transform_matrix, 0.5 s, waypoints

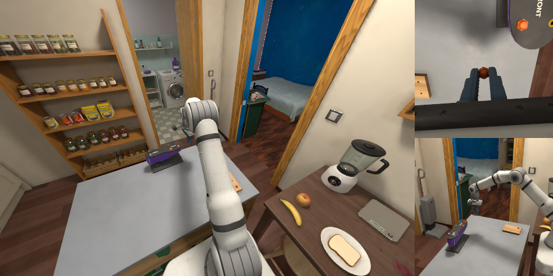R 697 -109 197, -1 1 -100, 100 9 -1, 15. Base. Camera 1 111 791, 71 -36 -61, -45 -89 0
matrix: -0.089 0.996 -0.007 0.697 0.996 0.089 0.006 -0.109 0.006 -0.007 -1.000 0.197; gripper: 0.015
base: 0.000 0.000 0.000

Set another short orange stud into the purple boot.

matrix: -0.783 0.622 -0.008 0.806 0.621 0.783 0.004 -0.044 0.009 -0.002 -1.000 0.191; gripper: 0.000
